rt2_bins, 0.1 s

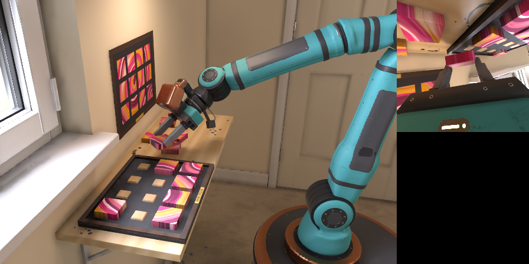R 609 57 917, 68 41 -61, -52 85 -1, 54. Camera 495 991 1372, 1 -91 -42, -100 -1 0

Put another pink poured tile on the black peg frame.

0 132 132 128 128 128 142 153
